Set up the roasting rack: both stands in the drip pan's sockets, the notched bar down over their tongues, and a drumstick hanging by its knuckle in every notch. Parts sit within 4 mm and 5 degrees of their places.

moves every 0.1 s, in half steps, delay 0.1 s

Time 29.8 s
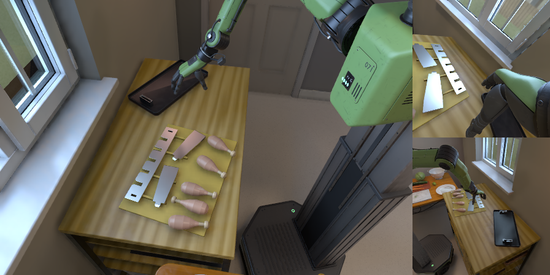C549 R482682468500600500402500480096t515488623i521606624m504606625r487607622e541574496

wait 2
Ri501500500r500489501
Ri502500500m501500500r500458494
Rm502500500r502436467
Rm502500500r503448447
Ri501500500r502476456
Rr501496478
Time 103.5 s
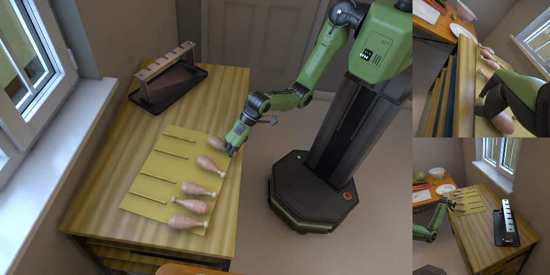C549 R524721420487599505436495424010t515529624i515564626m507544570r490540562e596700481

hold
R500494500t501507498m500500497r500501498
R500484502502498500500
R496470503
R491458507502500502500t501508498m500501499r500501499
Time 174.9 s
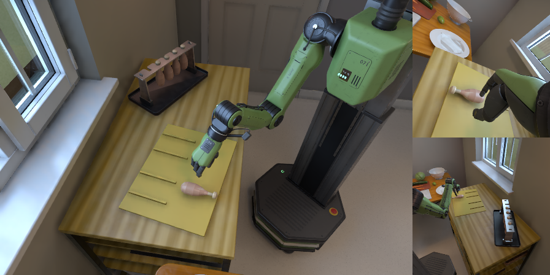C549 R496704388491599510437502422020t515523624i515572626m507543574r490540566e558694445

hold
hold
hold
R513510477504486499500
R526518455510470499500
R531518447512464500500
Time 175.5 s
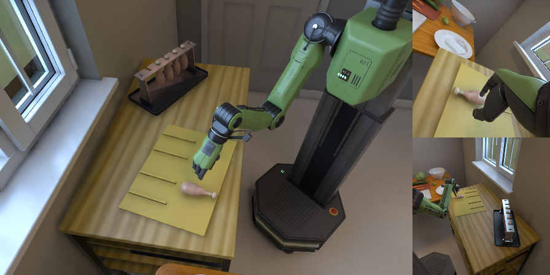C549 R498706385491599511443504418020t515523624i515572626m507543574r490540566e559694444

R530518451512464501500
R525518463510468501500
R520514470508474501500
R515510480506482501500
R510506487504490500500
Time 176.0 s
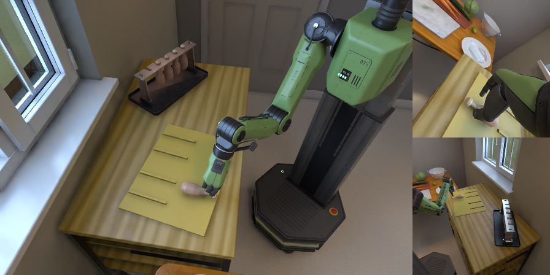C549 R504710375486597517467512406020t515523624i515572626m507543574r490540566e563691435

hold
R502500498500498500500
hold
hold
R500512500
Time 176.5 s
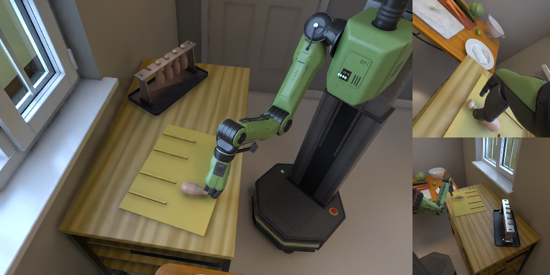C549 R505711374485597518472513405020t515523624i515572626m507543574r490540566e563690434

R500524500
R500534500
R500538500500500502500
R500534500
R500524500
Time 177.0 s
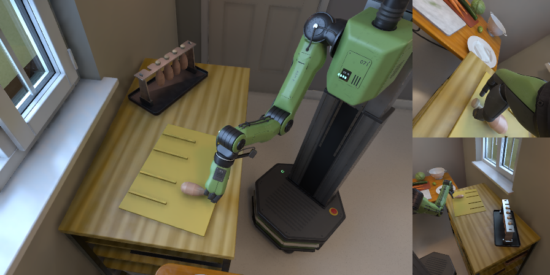C549 R505718374484597518472513405020t515523624i515572626m507543574r490540566e565692436

R500514500
R500506500
hold
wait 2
Rt500505500i500493499
hold
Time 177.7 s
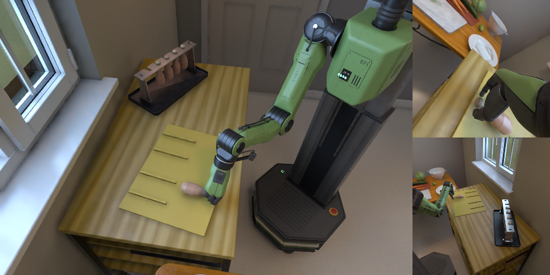C549 R505721374484597518472513405020t515523624i515572626m507543574r490540566e566693437

hold
Rt500504500i500496500
Rt500504500i500496500
Rt500499500i500501500
Rt500503499i501497499m500500499
Rt500505498i501495498m500500497r500500497
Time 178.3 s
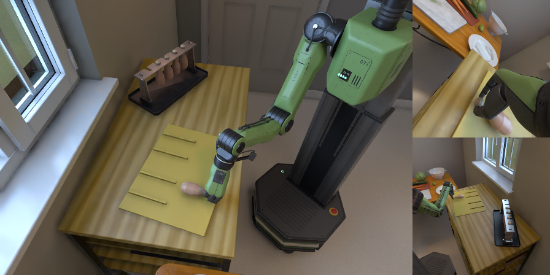C549 R505721374484597518472513405012t515527625i515565625m507543574r490540566e566693437

Rt500507499i500494499
Ri500494499m500500497
Rm500500497r500500497
Rt500507498i501493498m500500497
Rm500500497r500500497
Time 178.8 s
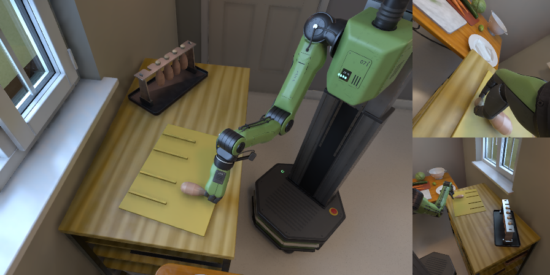C549 R505721374484597518472513405010t515529624i515564625m507543570r490540562e566693437

R500494500t501507498m500500497r500501497
R498484498m500500497
R492472497
R486460496500500502500m500501498r500501499
R480452498502500502500
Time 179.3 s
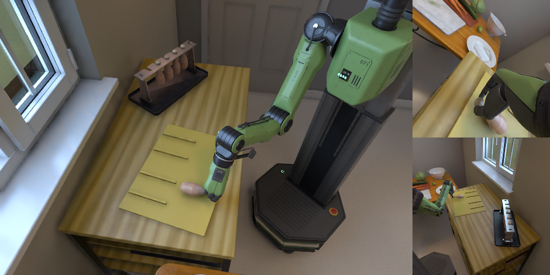C549 R504717373484597518472513405010t515529624i515563625m507543566r490542558e564692436

R476452499501500504500
R474456501501500504500
R475462503501500504500
R478472501501498504500
R486484502501498504500
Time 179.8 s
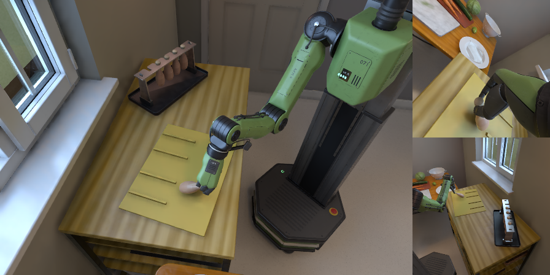C549 R498706373481596519472513405010t515529624i515563625m507544565r489542557e558687433

R492490503
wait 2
R500500500
hold
R498496500500502500500t500512497i502489497
R496486501500504498500t501519494i503482494
